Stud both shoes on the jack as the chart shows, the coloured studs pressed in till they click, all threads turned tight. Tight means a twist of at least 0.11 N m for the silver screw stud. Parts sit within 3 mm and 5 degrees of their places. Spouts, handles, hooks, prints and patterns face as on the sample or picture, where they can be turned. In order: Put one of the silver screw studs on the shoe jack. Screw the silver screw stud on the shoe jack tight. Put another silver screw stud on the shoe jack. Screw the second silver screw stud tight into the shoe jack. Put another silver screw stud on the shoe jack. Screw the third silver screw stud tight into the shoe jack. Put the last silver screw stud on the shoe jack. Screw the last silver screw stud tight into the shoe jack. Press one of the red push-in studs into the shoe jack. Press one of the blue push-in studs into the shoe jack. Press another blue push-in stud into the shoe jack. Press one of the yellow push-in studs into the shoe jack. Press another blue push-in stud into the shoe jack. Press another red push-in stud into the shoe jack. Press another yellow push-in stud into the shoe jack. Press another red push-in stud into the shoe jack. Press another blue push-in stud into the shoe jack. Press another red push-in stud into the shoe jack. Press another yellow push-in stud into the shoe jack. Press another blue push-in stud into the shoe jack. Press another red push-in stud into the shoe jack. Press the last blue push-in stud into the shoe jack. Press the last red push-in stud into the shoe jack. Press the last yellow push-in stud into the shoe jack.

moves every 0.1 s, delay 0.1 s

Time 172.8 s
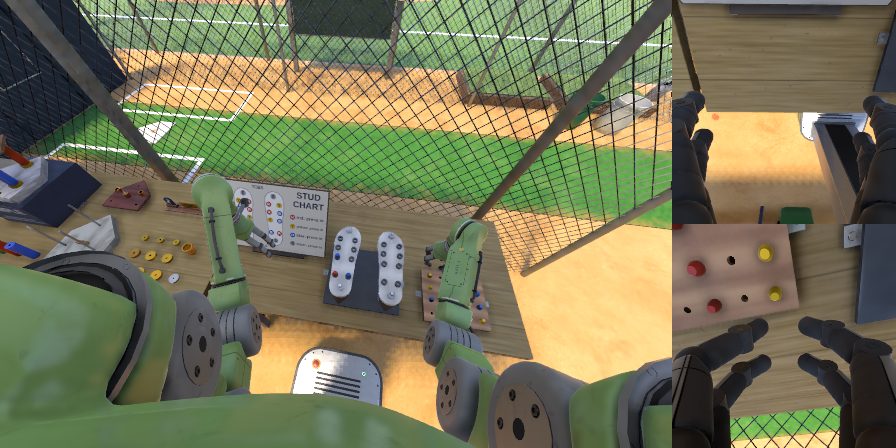C556 R594700338504599513405500532024t518480646i518520647m482520647r482480646e560641260 L427659334500600500599500483126t518574647i518426647m482426647r482574647e447622264

R506534499
R502524499
R499512499
hold
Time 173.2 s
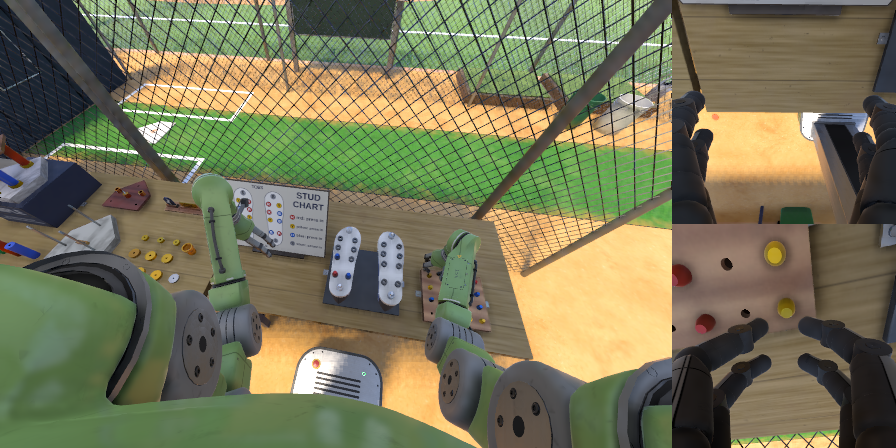C556 R596714338504599513405500532024t518480646i518520647m482520647r482480646e561641261 L427659334500600500599500483126t518574647i518426647m482426647r482574647e447622264

hold
hold
R500499500
hold
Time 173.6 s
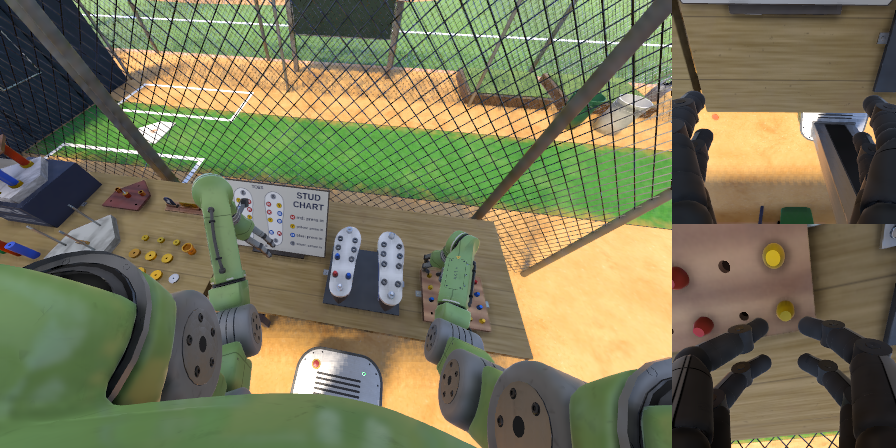C556 R596714338505599513405500532024t518480646i518520647m482520647r482480646e561641261 L427659334500600500599500483126t518574647i518426647m482426647r482574647e447622264

R500504500
R499511499
R498515499
R499513500
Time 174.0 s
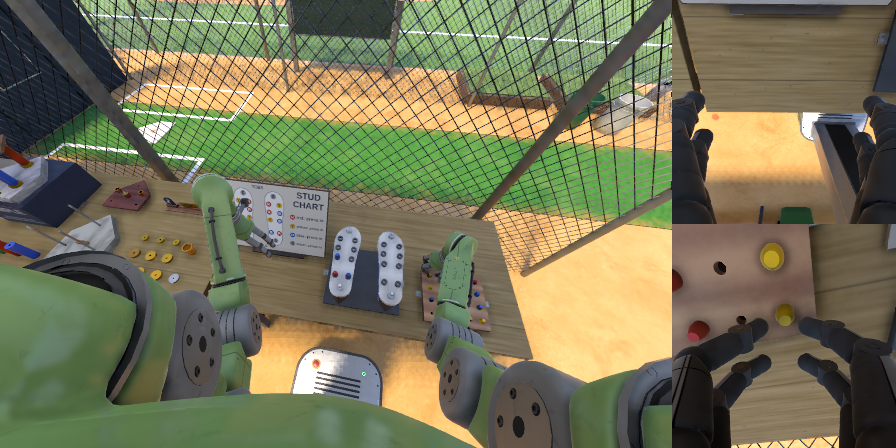C556 R596717338504599513405500532024t518480646i518520647m482520647r482480646e562641261 L427659334500600500599500483126t518574647i518426647m482426647r482574647e447622264

R499509500
hold
hold
R500499499
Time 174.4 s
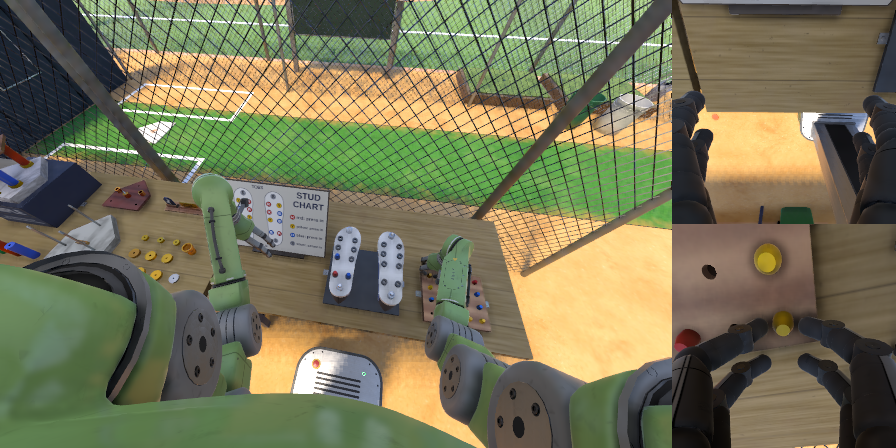C556 R596720339504599513405500532024t518480646i518520647m482520647r482480646e562641262 L427659334500600500599500483126t518574647i518426647m482426647r482574647e447622264

Rt500504500i500495500m500495500r500504500
hold
Rt500504500i500495500m500495500r500504500
Rt500504500i500495500m500495500r500504500
Rt500504500i500495500m500495500r500504500
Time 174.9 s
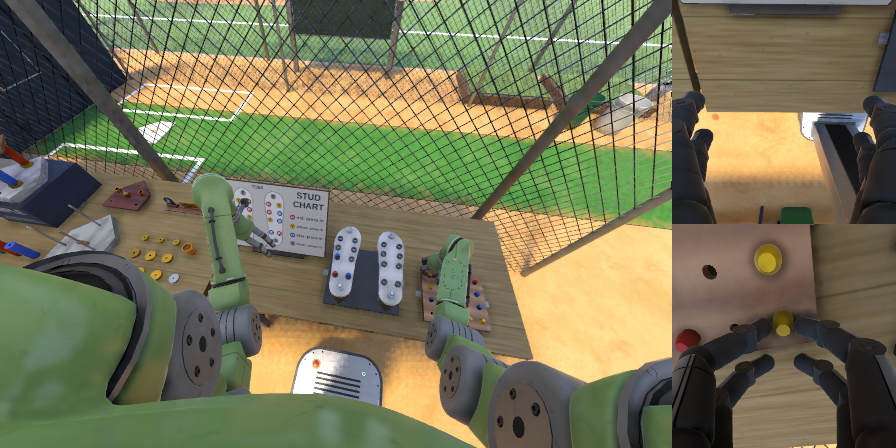C556 R596720339505599513405500532015t518484646i518516647m482515647r482484646e562641262 L427659334500600500599500483126t518574647i518426647m482426647r482574647e447622264

Rt500499500i500500499m500495500r500504500
Rt500499500i500500499m500495500r500504500
Rm500495500r500504500
Rm500495500r500505500
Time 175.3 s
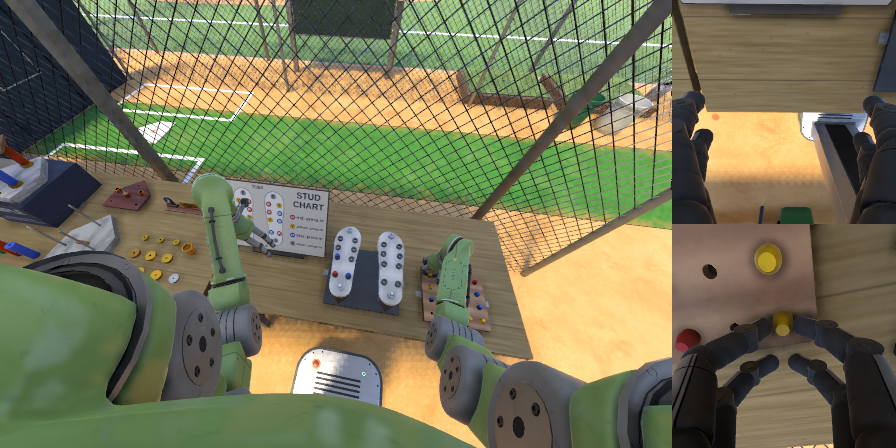C556 R596720339505599513405500532015t518484647i518515647m482510647r482488646e562641262 L427659334500600500599500483126t518574647i518426647m482426647r482574647e447622264

Rm500495500r500505500
Rr500505500
Rt500502499i500498499m500498498r500502499
Rt500505498i500494498m500494497r500505497
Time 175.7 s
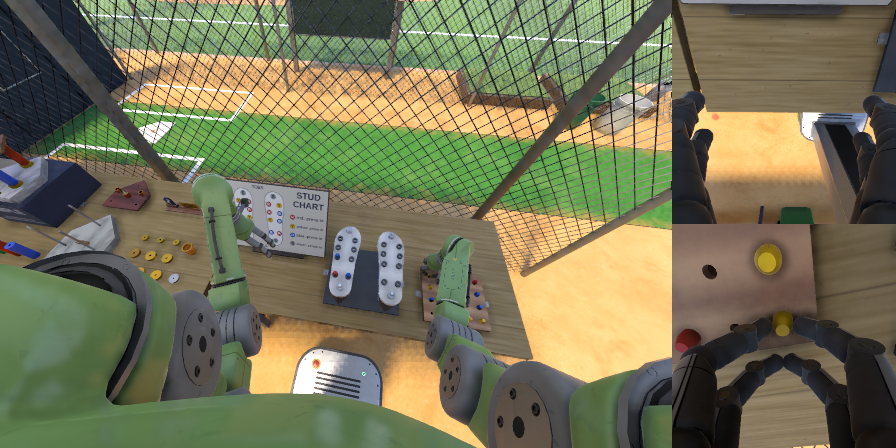C556 R596720339505599513405500532015t518483647i518515646m482506647r482492647e562641262 L427659334500600500599500483126t518574647i518426647m482426647r482574647e447622264

hold
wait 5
R499499499
hold
hold
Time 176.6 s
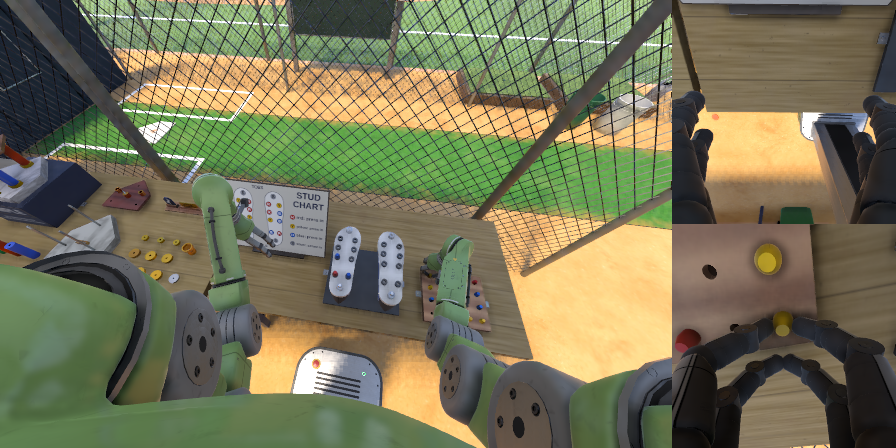C556 R596720339505599513405500532013t518485646i518514646m482505646r482493646e562641262 L427659334500600500599500483126t518574647i518426647m482426647r482574647e447622264

hold
R500491499
R500482499
R498470499
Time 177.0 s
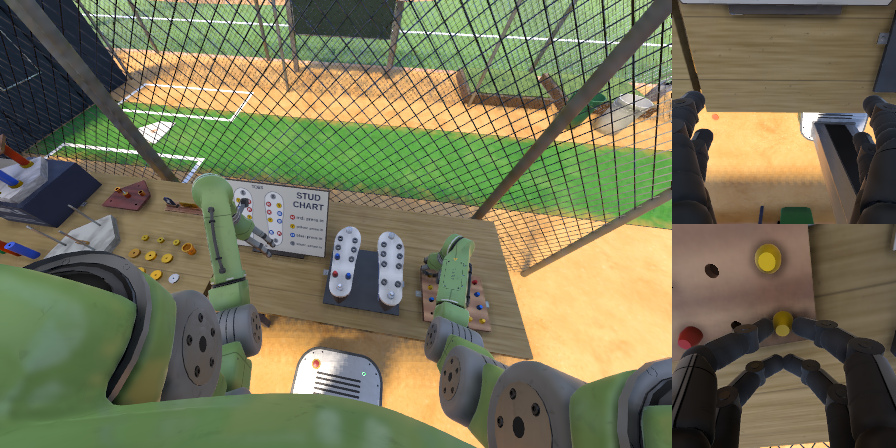C556 R596718339505599513405500532013t518485646i518514646m482505646r482493646e561641261 L427659334500600500599500483126t518574647i518426647m482426647r482574647e447622264

R496461499
R491454500
R485450500
R480449500
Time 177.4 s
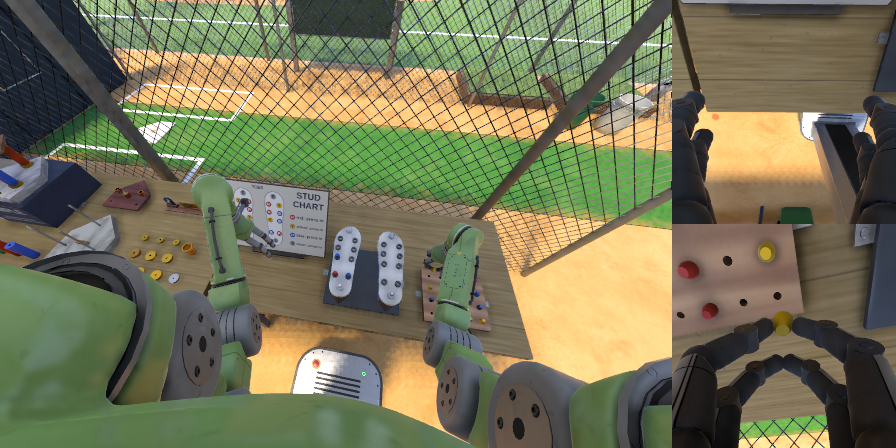C556 R593701339505599514405500532013t518485646i518514646m482505646r482493646e560641259 L427659334500600500599500483126t518574647i518426647m482426647r482574647e447622264

R475451500
R471454500
R467457500
R460464500
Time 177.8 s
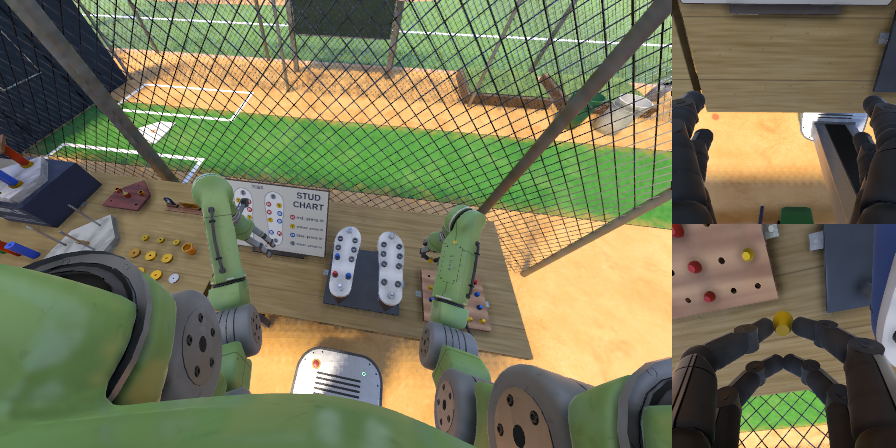C556 R580679339505599514405500533013t518485646i518514646m482505646r482493646e556639259 L427659334500600500599500483126t518574647i518426647m482426647r482574647e447622264

R454471500
R450479500
R447486500
R446493500
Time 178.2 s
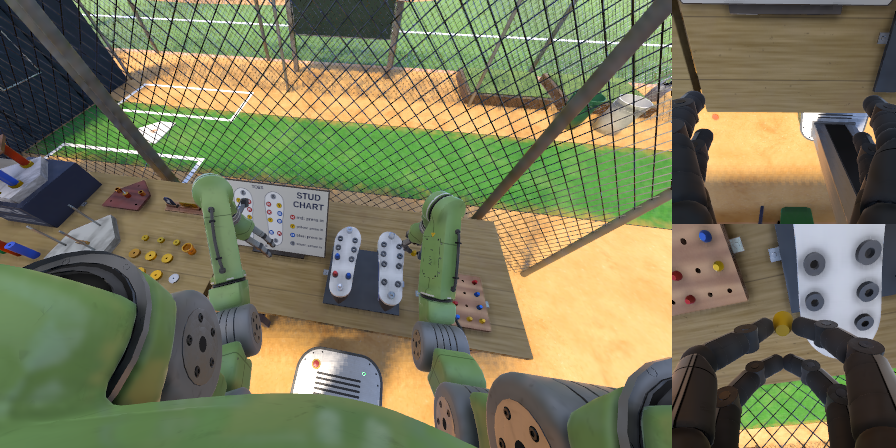C556 R562670339505599514405500533013t518485646i518514646m482505646r482493646e552638260 L427659334500600500599500483126t518574647i518426647m482426647r482574647e447622264

R446497500
R446499500
R447499500
R446499499
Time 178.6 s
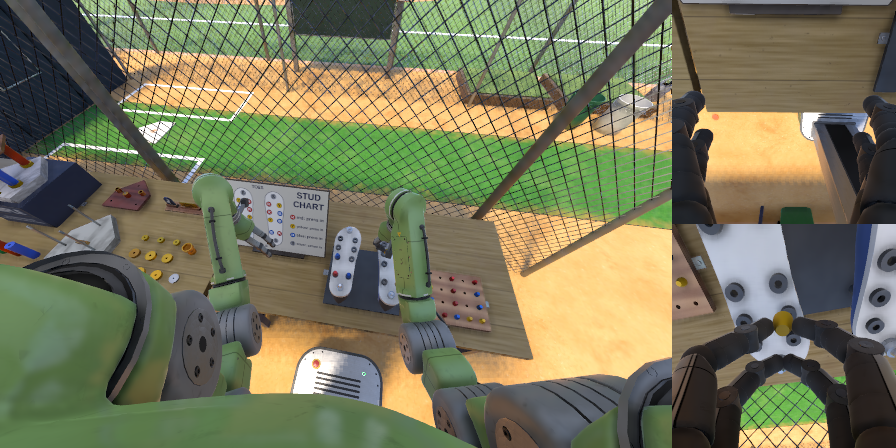C556 R539668339505599513405501533013t518485646i518514646m482505646r482493646e546637261 L427659334500600500599500483126t518574647i518426647m482426647r482574647e447622264

R447500499
R452505499
R460511500
R475517499
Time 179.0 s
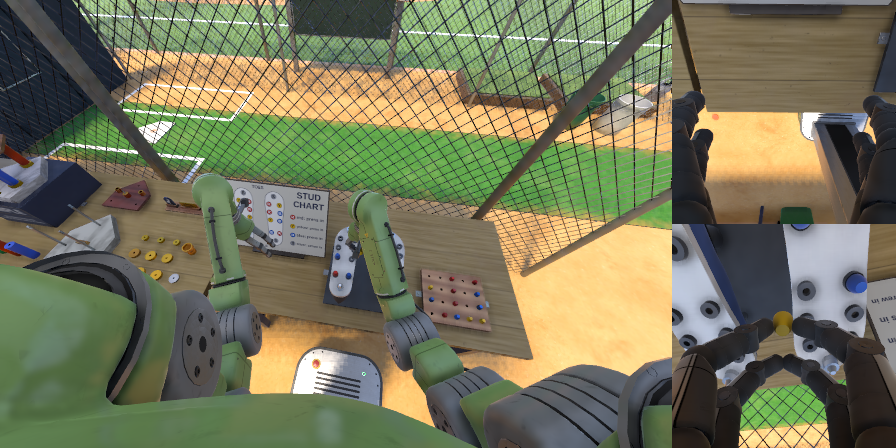C556 R518670339505599513405501533013t518485646i518514646m482505646r482493646e539637263 L427659334500600500599500483126t518574647i518426647m482426647r482574647e447622264

R490518499
R499511499
hold
R502499499
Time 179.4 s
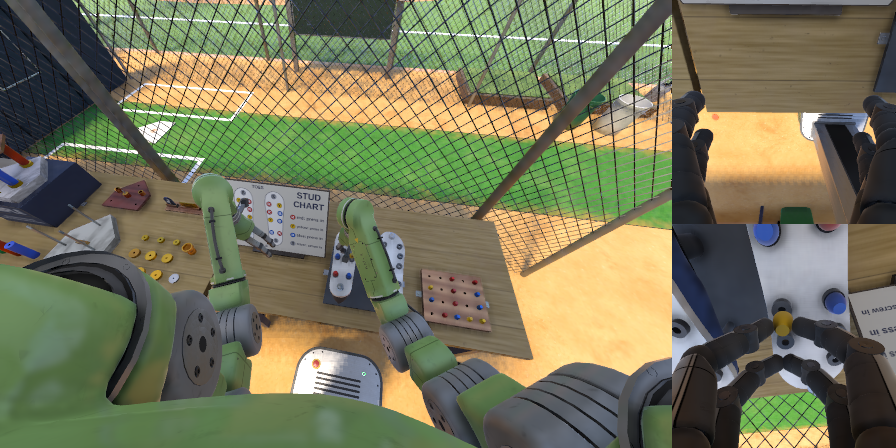C556 R513676340505599513405500533013t518485646i518514646m482505646r482493646e536638263 L427659334500600500599500483126t518574647i518426647m482426647r482574647e447622264

hold
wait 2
R501500499
hold
hold
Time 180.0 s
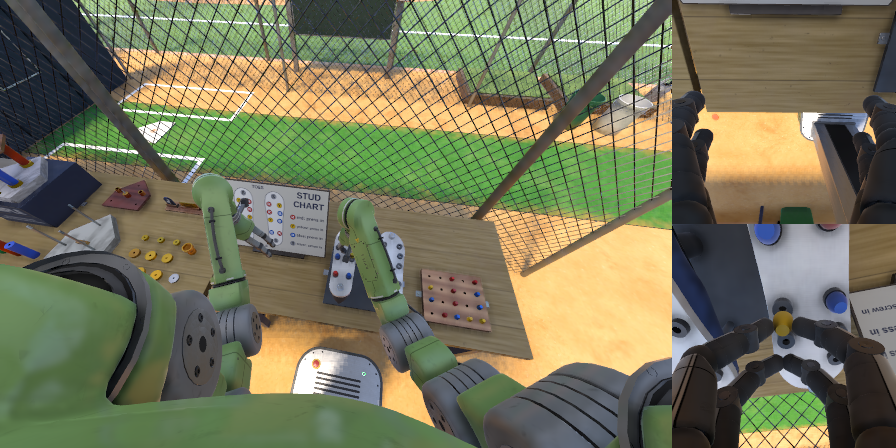C556 R513676340505599513405500532013t518485646i518514646m482505646r482493646e537638263 L427659334500600500599500483126t518574647i518426647m482426647r482574647e447622264

hold
R501503499
R502507499
R502508499
R501507499
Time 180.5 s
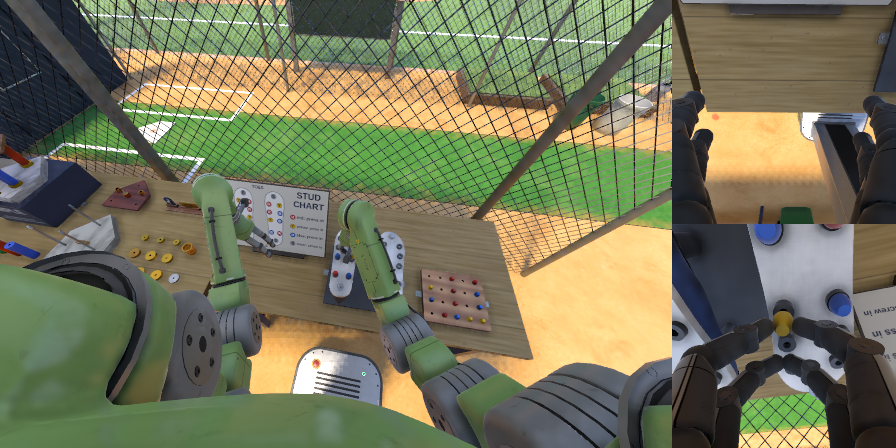C556 R513679340505599513405500533013t518485646i518514646m482505646r482493646e537639262 L427659334500600500599500483126t518574647i518426647m482426647r482574647e447622264

R500506499
R500505498
R501503498
hold
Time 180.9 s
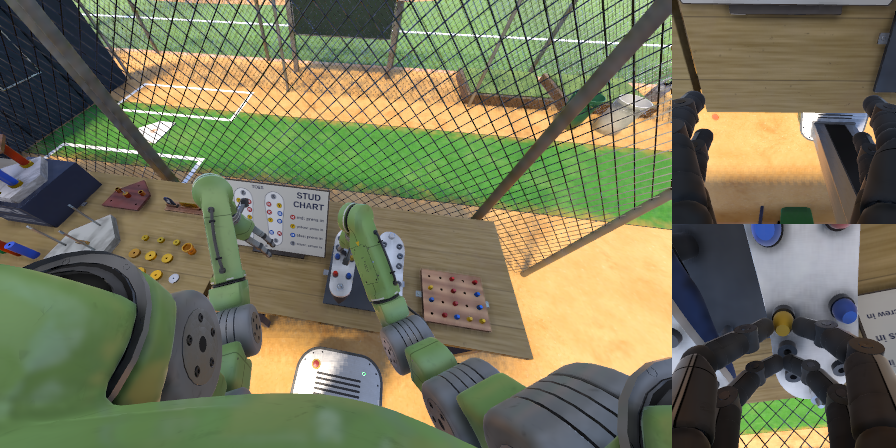C556 R513681340505599513405500532013t518485646i518514646m482505646r482493646e537639262 L427659334500600500599500483126t518574647i518426647m482426647r482574647e447622264

R501500499
hold
Rt500507497i500488495m500488494r500511495
R501502499t500522489i500467481m500469479r500531480
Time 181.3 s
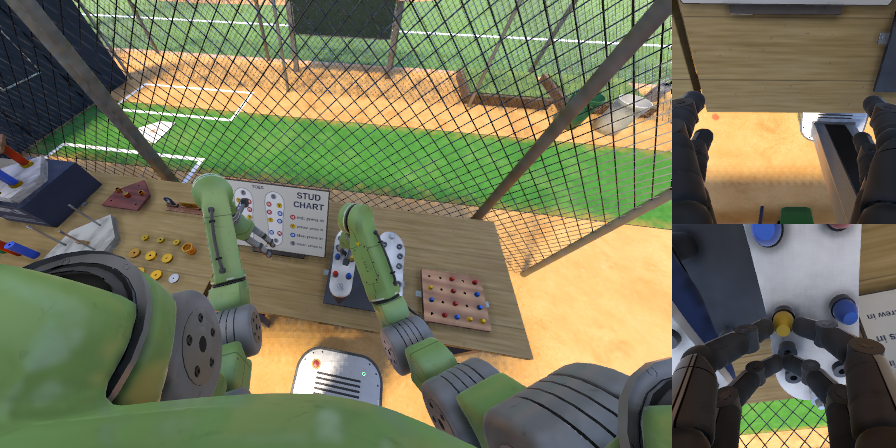C556 R513681340505599513405500532012t518485646i518514646m482505646r482493646e537639262 L427659334500600500599500483126t518574647i518426647m482426647r482574647e447622264

R501505499t500537476i500451459m500453455r500547457
R501507498t500543467i500446445m500449440r500552442
R501509498t500543466i500447446m500449440
R501512499t501542467i500447447
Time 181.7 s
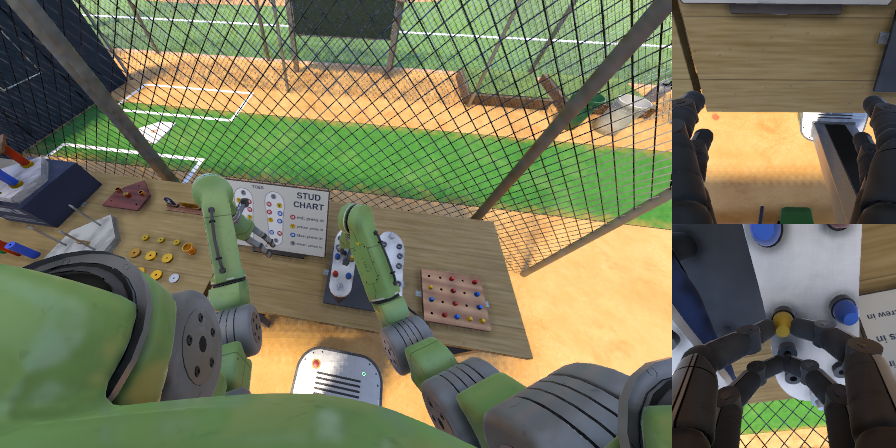C556 R513682340504599514405500532008t518487645i518512644m482503645r482495644e537640263 L427659334500600500599500483126t518574647i518426647m482426647r482574647e447622264

R501514498t501542467i500447449r500551444
R501513498m500449441
hold
R502509498
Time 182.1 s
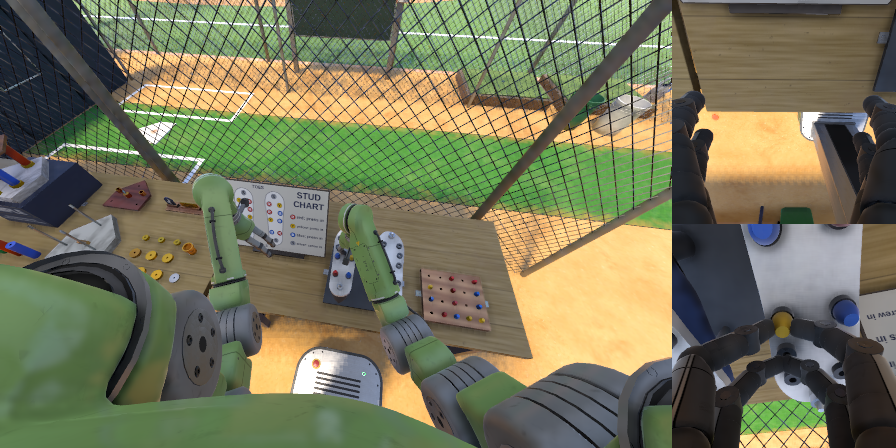C556 R513682341504599514405499532008t519487643i518511643m482503645r482495644e537640263 L427659334500600500599500483126t518574647i518426647m482426647r482574647e447622265

R502504497
R502500497
R501497498
R501496498
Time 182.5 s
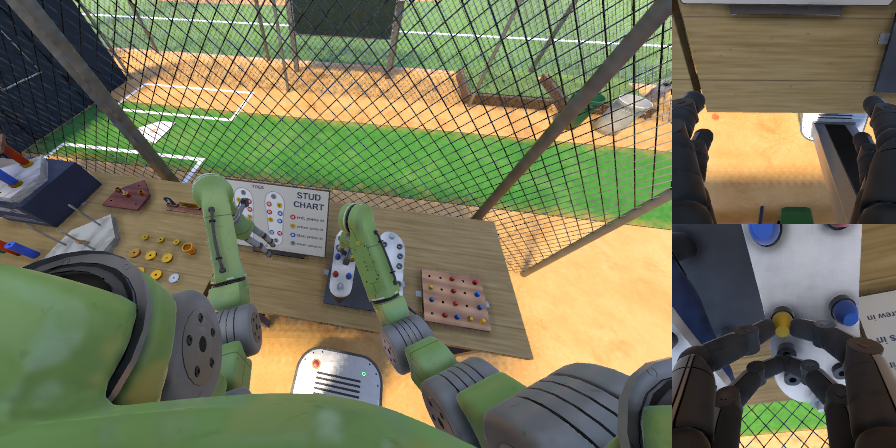C556 R513682340504599513405500532008t519487643i518511643m482503645r482495644e537639262 L427659334500600500599500483126t518574647i518426647m482426647r482574647e447622264

hold
hold
hold
R501498498t500533479i500455465m500456459r500544461
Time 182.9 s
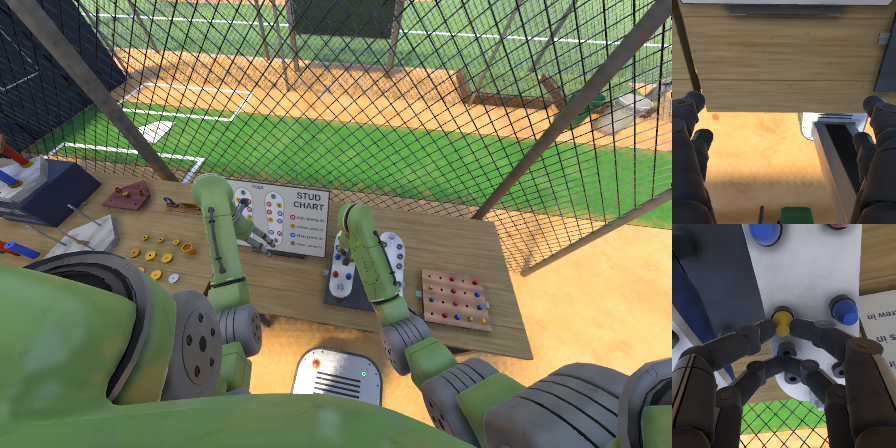C556 R513682339505599513405500532007t519488643i518511644m482503645r482495644e537640261 L427659333500600500599500483126t518574647i518426647m482426647r482574647e447622263

R501499498t500512495i500482492m500481490r500519491
Rt500499500i500500501m500500501r500500501
R501498498t500498500i500501500m500501500r500499500
R501495498t500498499i500501499m500501499r500499499
R501492499t500498500i500501499m500501499r500499499
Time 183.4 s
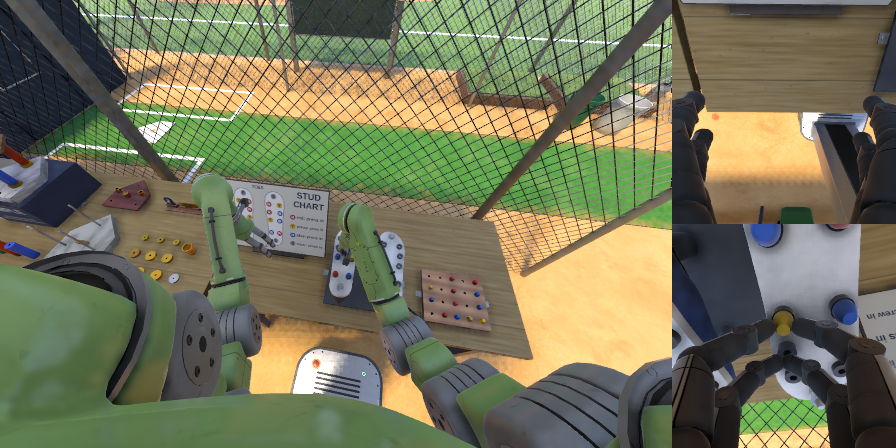C556 R513681340505599513405500533012t519486643i518514645m482506646r482492646e537639262 L427659334500600500599500483126t518574647i518426647m482426647r482574647e447622264

R501484499t500498500i500501499m500502499r500498499
R504477498500499500500t500497501i500503501m500506500r500493500
R516474494t500497502i500504502m500512501r500490501
R531476489501499500500i500504502m500512501
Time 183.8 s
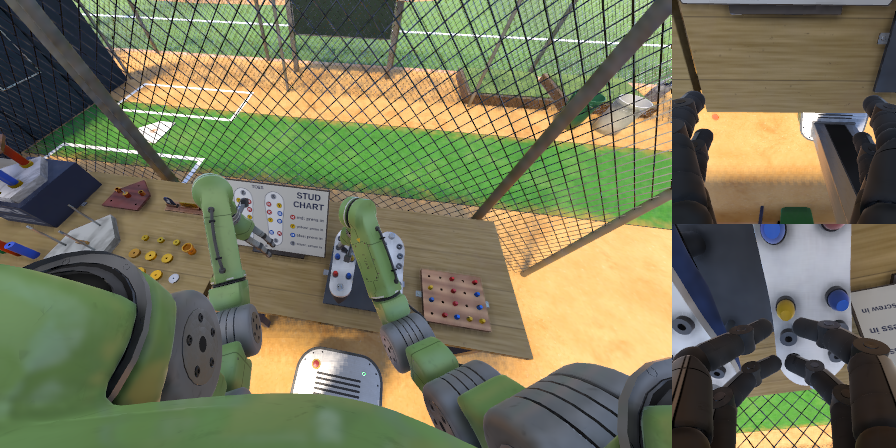C556 R514673339504599513405500532016t519483644i518516645m482509645r482488645e537638263 L427659334500600500599500483126t518574647i518426647m482426647r482574647e447622264

R543485485t500498502i500503501r500494501
R552495482i500502501
R555499481500499499500t500499501
R555500481
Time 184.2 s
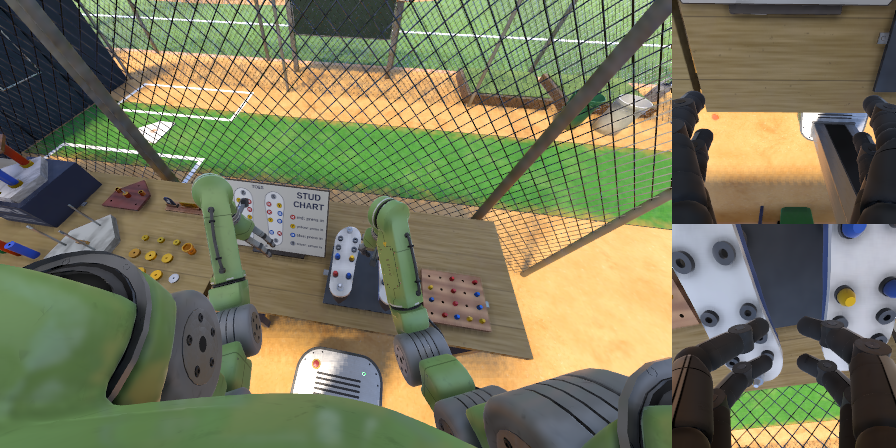C556 R536668332504599515405499530023t519480646i518520647m482520646r482481646e545639254 L427659334500600500599500483126t518574647i518426647m482426647r482574647e447622264

R555501481500499499500i500501500
R554502481
R554506481500499499500
R553511482
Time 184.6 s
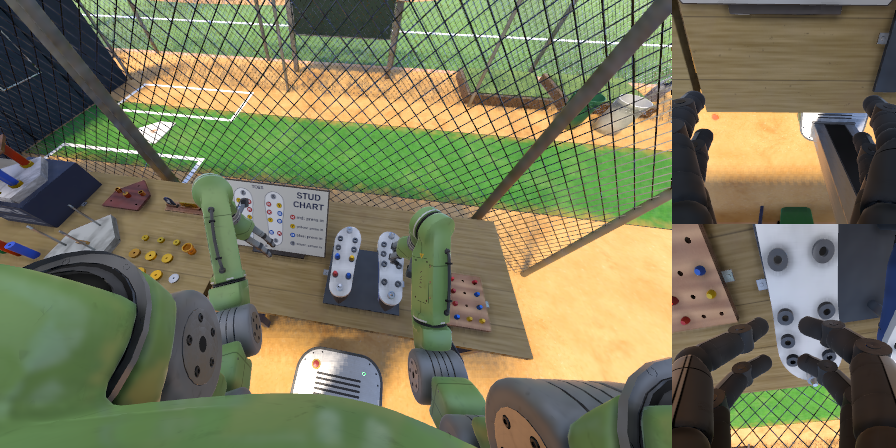C556 R559669325504599515404499529024t519480647i518520647m482520646r482481646e550640246 L427659334500600500599500483126t518574647i518426647m482426647r482574647e447622264

R551519483
R547528484500499499500
R540536486
R534542488
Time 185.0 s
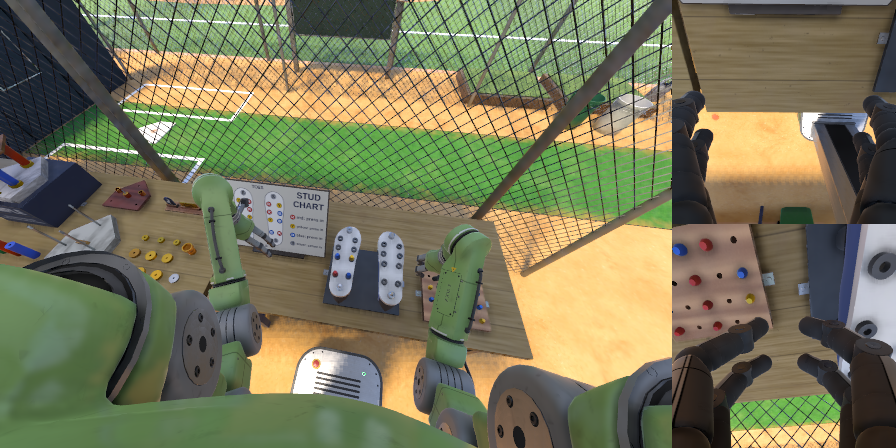C556 R579681318503599515404499528024t519480647i518520647m482520646r482481646e551643240 L427659334500600500599500483126t518574647i518426647m482426647r482574647e447622264

R529547490501500499500
R525550491501499499500
R519549493
R514546494501499499500
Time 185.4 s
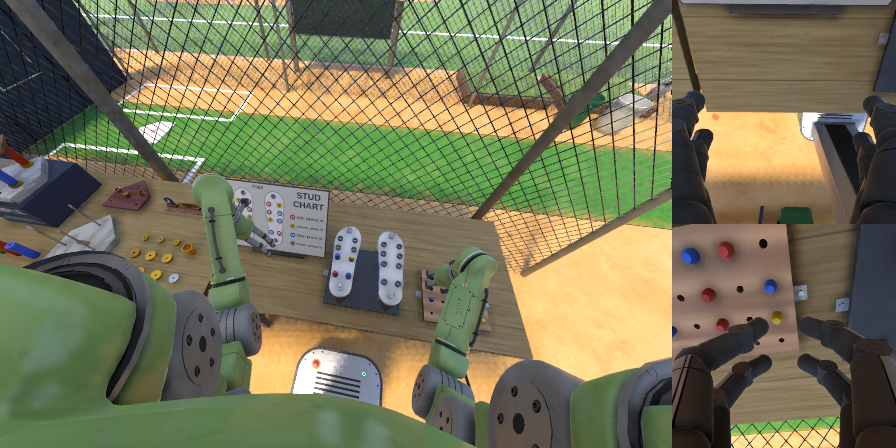C556 R589699315503599516404499526024t519480647i518520647m482520646r482481646e551646238 L427659334500600500599500483126t518574647i518426647m482426647r482574647e447622264

R508538496
R503528498
R500514499501500499500
R499504499
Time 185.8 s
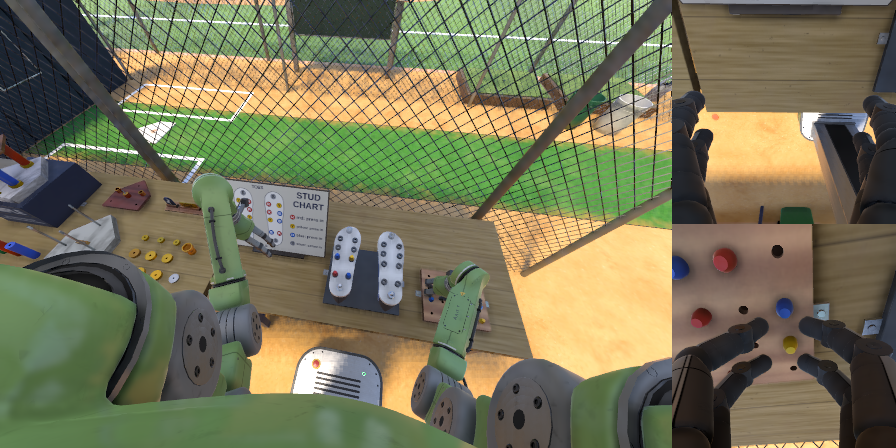C556 R592713314504599516403500526024t519480647i518520647m482520646r482481646e551647237 L427659334500600500599500483126t518574647i518426647m482426647r482574647e447622264

hold
hold
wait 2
R500500500
R499500500
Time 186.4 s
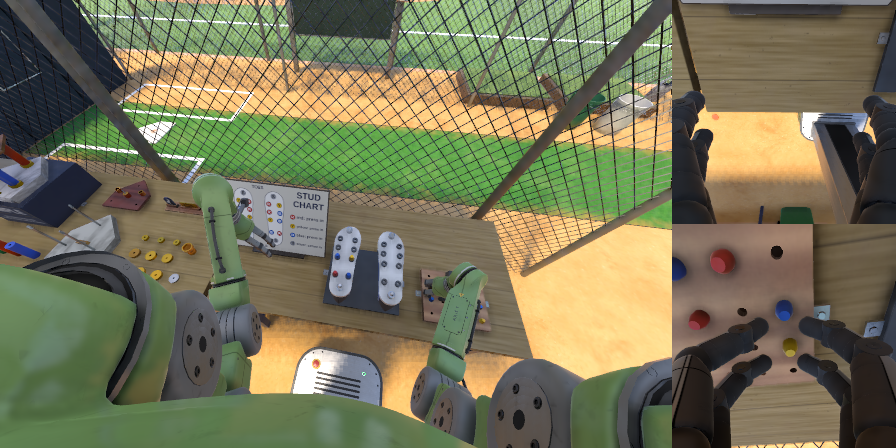C556 R592714314504599517403500526024t519480647i518520647m482520646r482481646e551647237 L427659334500600500599500483126t518574647i518426647m482426647r482574647e447622264

hold
hold
hold
R500507499
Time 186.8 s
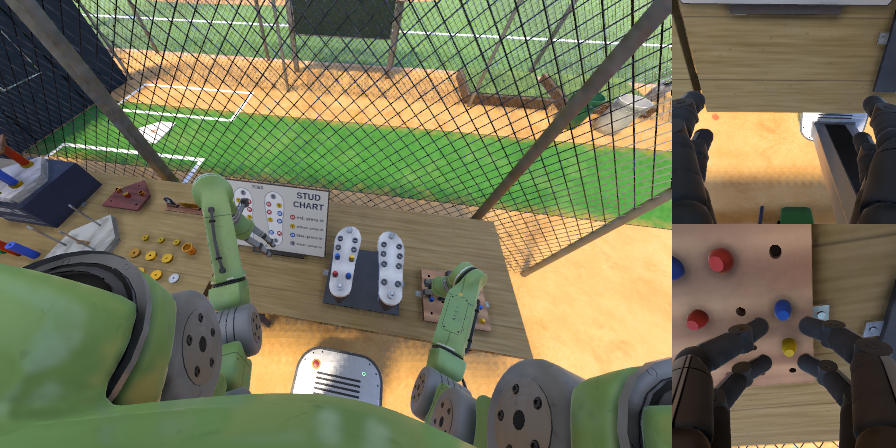C556 R592714314504599517403500526024t519480647i518520647m482520646r482481646e551647237 L427659334500600500599500483126t518574647i518426647m482426647r482574647e447622264

R500514500
R500516500
R500513499
R500506499
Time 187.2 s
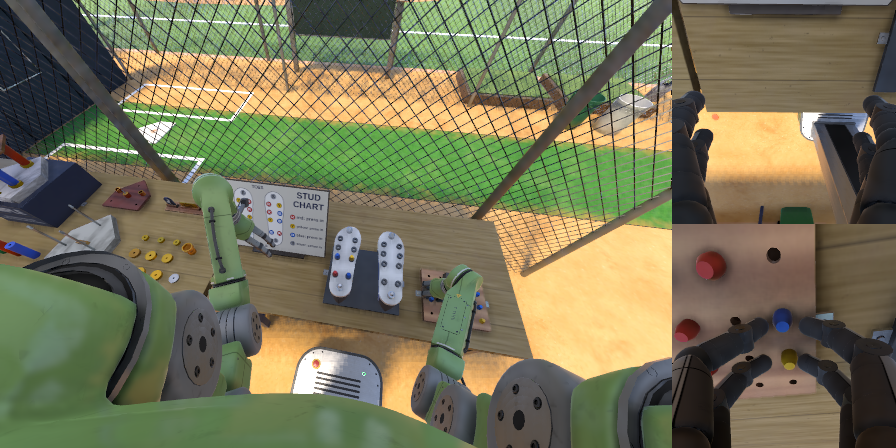C556 R591719314504599516403500526024t519480647i518520647m482520646r482481646e551647237 L427659334500600500599500483126t518574647i518426647m482426647r482574647e447622264

hold
hold
Rt500503500i500497500m500498500r500502500
Rt500505500i500495500m500496500r500504500
Rt500505500i500495500
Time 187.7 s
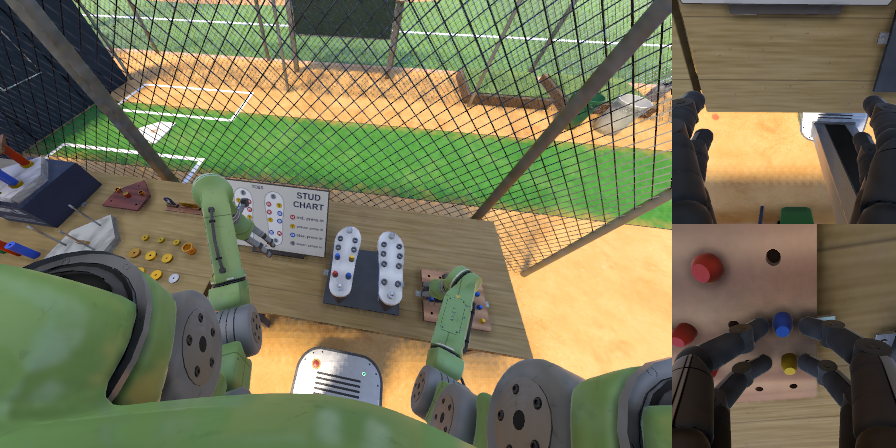C556 R592720314504598517403500526019t519483647i518518647m482518646r482482646e551647237 L427659334500600500599500483126t518574647i518426647m482426647r482574647e447622264

Rt500505500i500495500m500496500r500504500
Rt500505500i500495500m500496500r500504500
Rt499500500i500499500m500496501r500504501
R500500499t500499499i500500499m500496500r500504500
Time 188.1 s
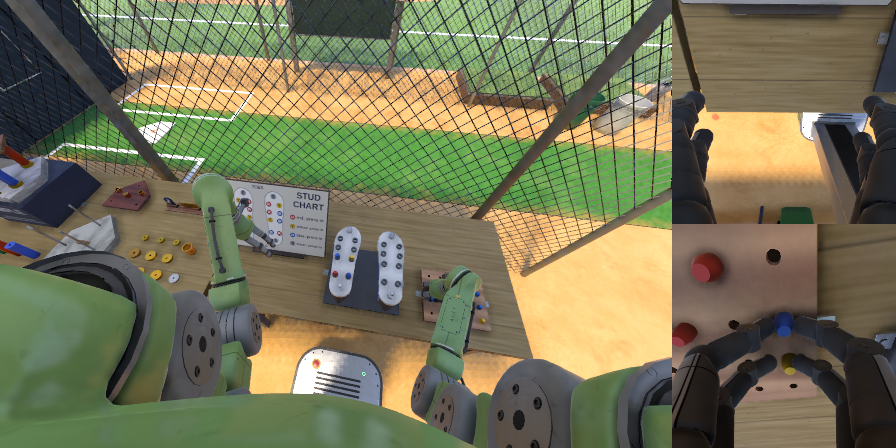C556 R592720314504599517403500526013t519486647i518516647m482514646r482486646e551647237 L427659334500600500599500483126t518574647i518426647m482426647r482574647e447622264

Rt500499499i500500499m500495500r500505500
Rm500495500r500505500
Rm500495500r500505500
Rm500495500r500505500
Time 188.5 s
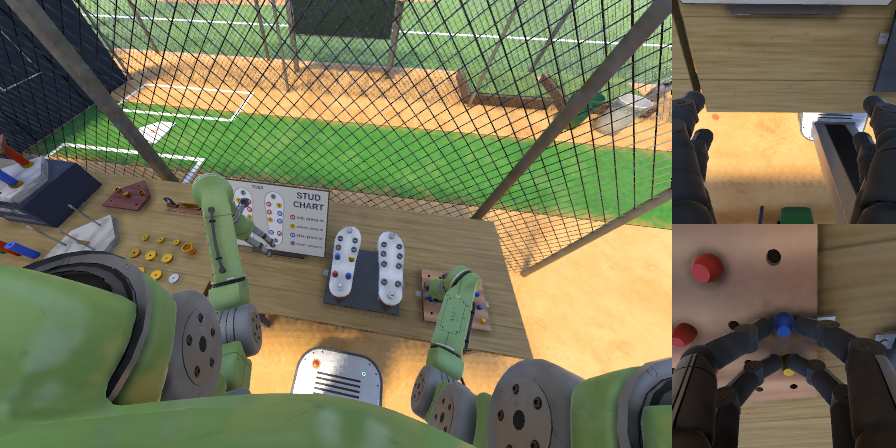C556 R592720314504599517403500526015t518484646i518516647m482509647r482492647e551647237 L427659334500600500599500483126t518574647i518426647m482426647r482574647e447622264

Rt500502500i500497499m500497499r500503499
Rt500503499i500495499m500496498r500504498
Rt500504499i500494498m500495497r500504497
Rr500504498
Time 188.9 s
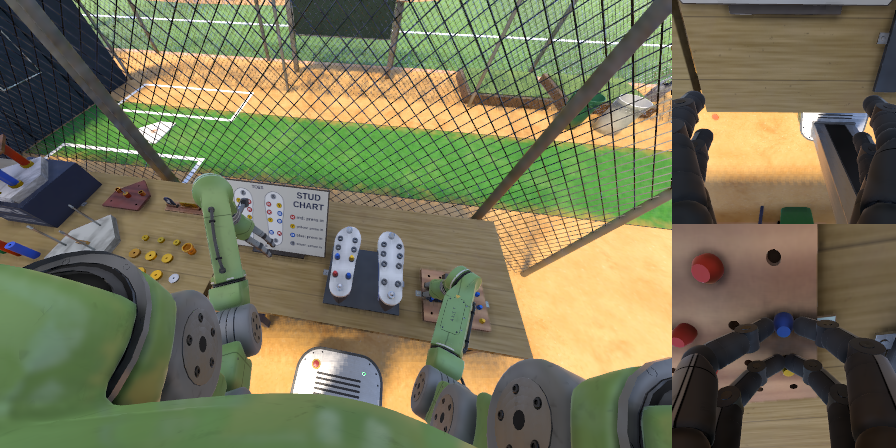C556 R592720314504599517403500526014t518485646i518515646m482507646r482494646e551647237 L427659334500600500599500483126t518574647i518426647m482426647r482574647e447622264

Rt500504499
hold
R500498499
R500491499
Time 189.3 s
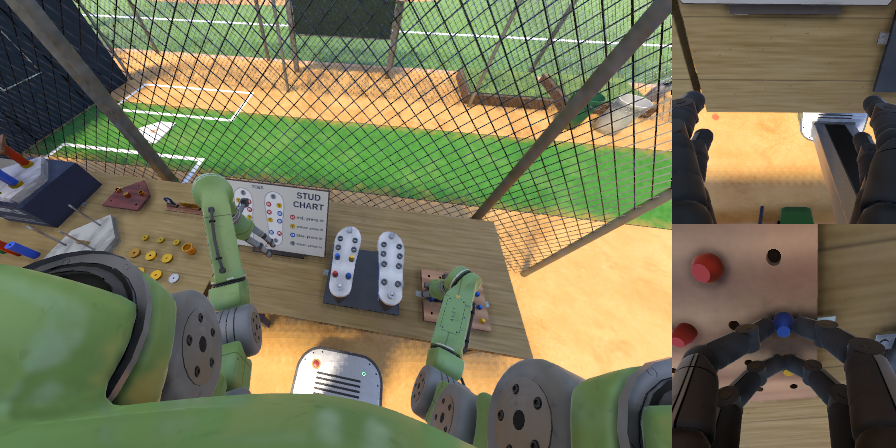C556 R592720314504599517403500526013t518486647i518515646m482506646r482494646e551647237 L427659334500600500599500483126t518574647i518426647m482426647r482574647e447622264

R500482500
R499470500
R496460501
R490453503
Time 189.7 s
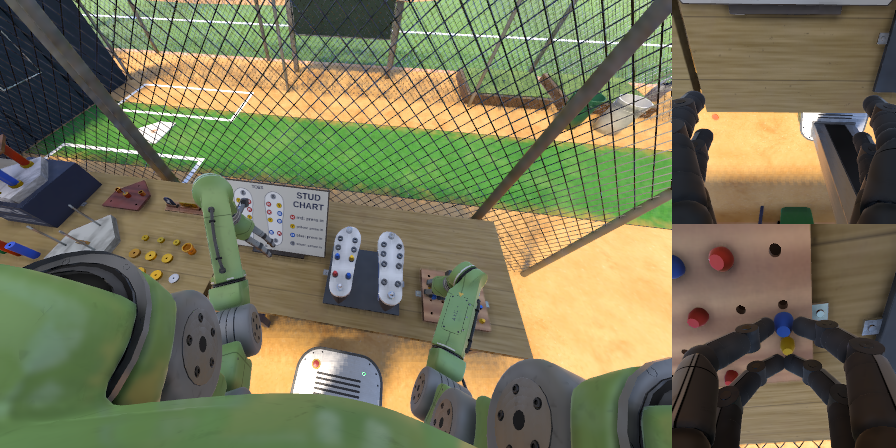C556 R591711314505598517403500526013t518486647i518515646m482506646r482494646e551647237 L427659334500600500599500483126t518574647i518426647m482426647r482574647e447622264

R485449506499501501500
R480449508
R476450509r500505498
R472453511499501500500i500494498m500495498
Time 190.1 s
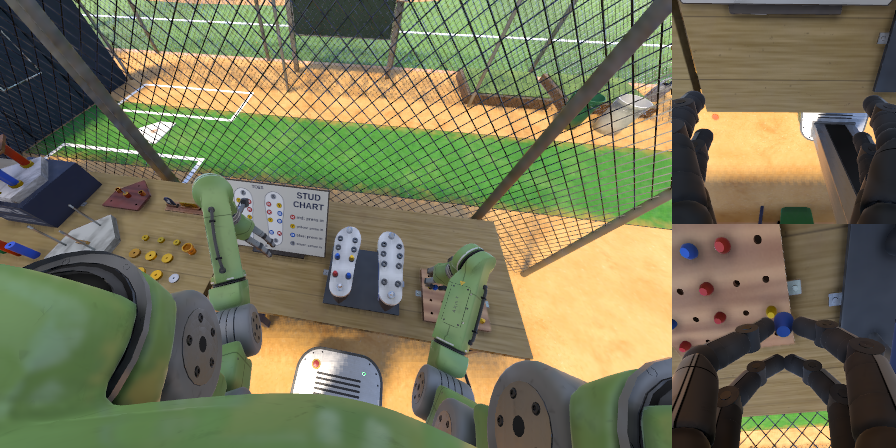C556 R584690317505599516404500527013t518486647i518515646m482506646r482494646e551645238 L427659334500600500599500483126t518574647i518426647m482426647r482574647e447622264

R467458513
R461465516499501501500t500504498
R456472518
R452481520500501501500
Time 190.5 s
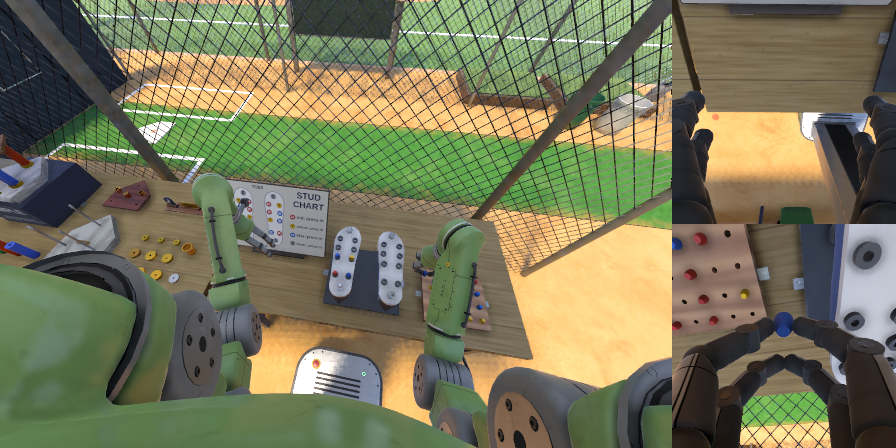C556 R567672324505599515404500528013t518486646i518515646m482506646r482494646e551641246 L427659334500600500599500483126t518574647i518426647m482426647r482574647e447622264

R450488520
R449493520
R449497520500501501500
R449499520
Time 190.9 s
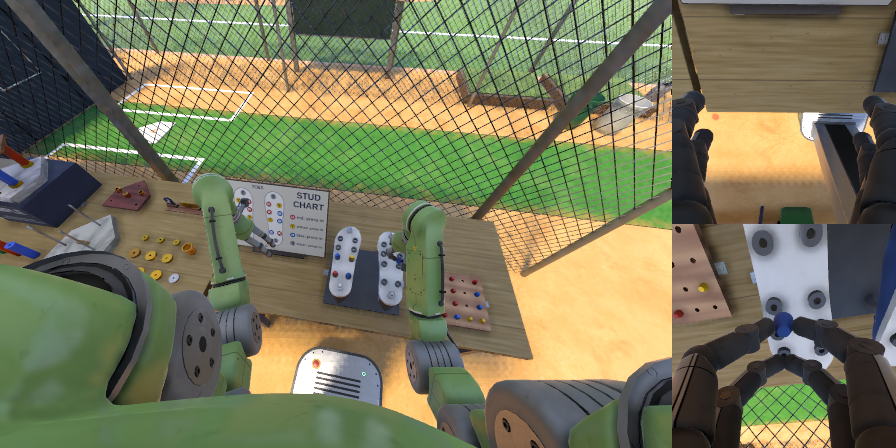C556 R548668332505599515404500529013t518486646i518515646m482506646r482494646e548640252 L427659334500600500599500483126t518574647i518426647m482426647r482574647e447622264

R450500520
R449500520500500501500
R449499520499501501500
R449499520
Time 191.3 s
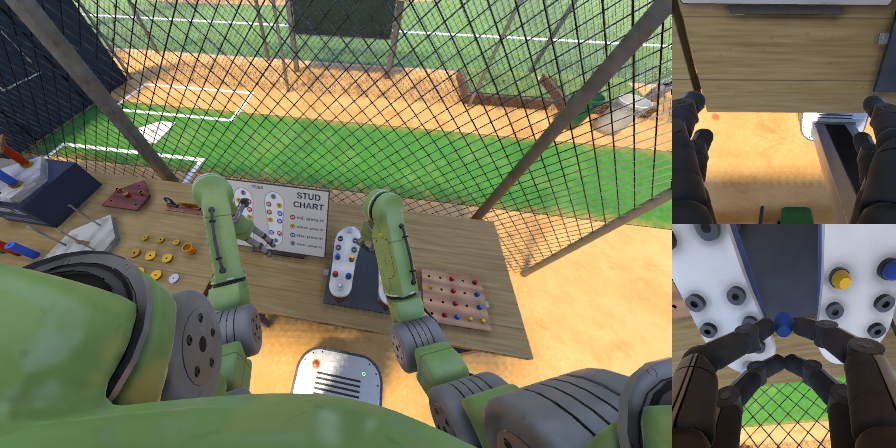C556 R523669342505599514405501531013t518486646i518515646m482506646r482494646e539636265 L427659334500600500599500483126t518574647i518426647m482426647r482574647e447622264

R451500520
R455505518
R461510516501501501500
R476516510
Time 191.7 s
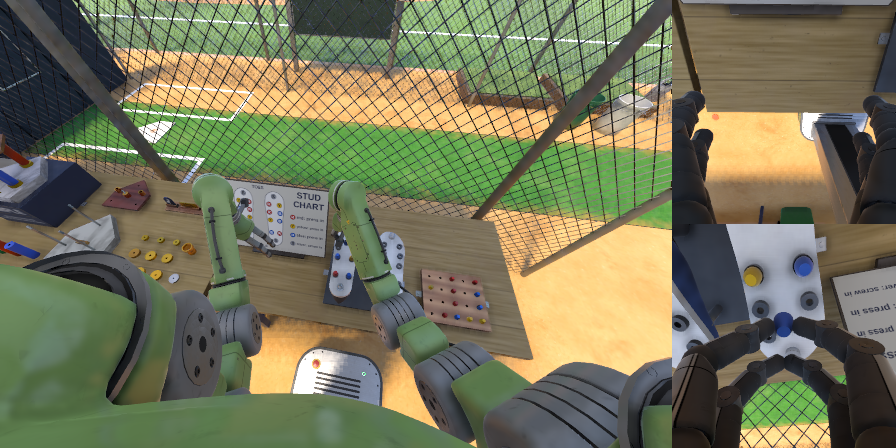C556 R504671350506599513405501532013t518486646i518515646m482506646r482494646e530632274 L427659334500600500599500483126t518574647i518426647m482426647r482574647e447622263

R491519504500501502500
R500513500
R502504499501500501500
hold
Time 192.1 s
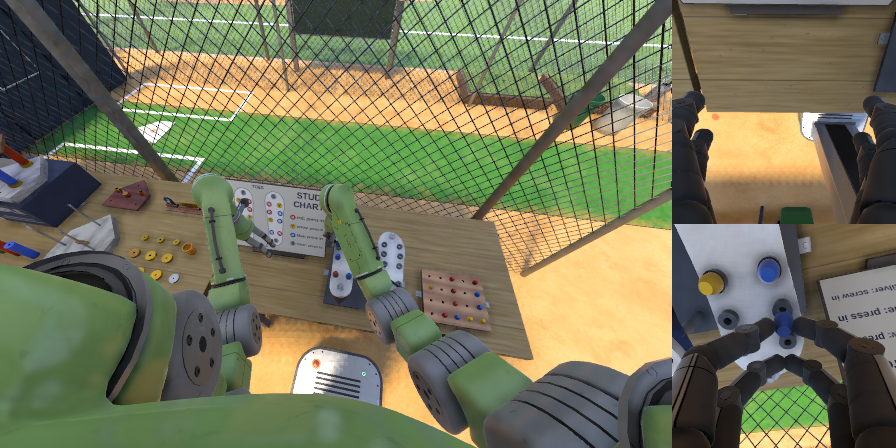C556 R501676351504599513405500533013t518486646i518515646m482506646r482494646e529632275 L427659334500600500599500483126t518574647i518426647m482426647r482574647e447622263

hold
hold
hold
hold
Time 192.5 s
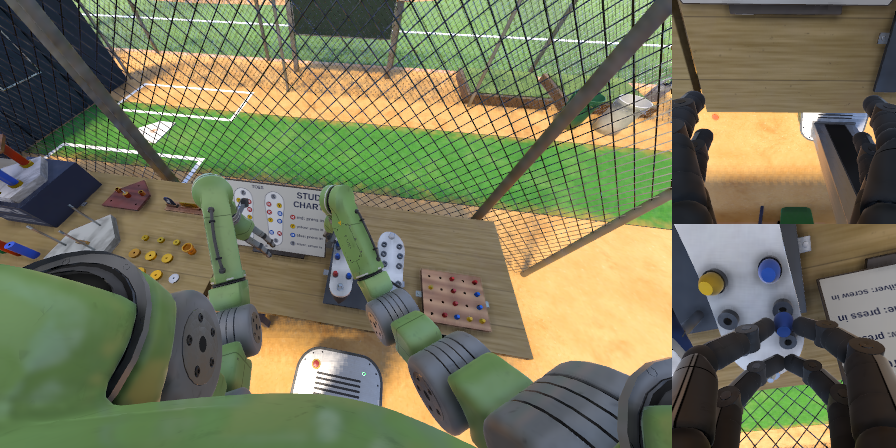C556 R501676351504599513405500532013t518486646i518515646m482506646r482494646e529632275 L427659334500600500599500483126t518574647i518426647m482426647r482574647e447622264

R502499499
hold
hold
hold
R501504498
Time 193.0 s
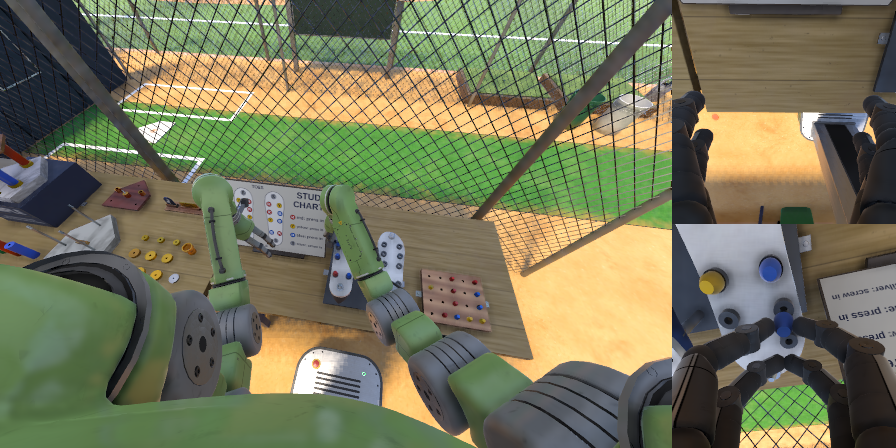C556 R501676351504599513405500532013t518486646i518515646m482506646r482494646e529632275 L427659334500600500599500483126t518574647i518426647m482426647r482574647e447622264

R501508498
R501508499
R501506499
R501506499
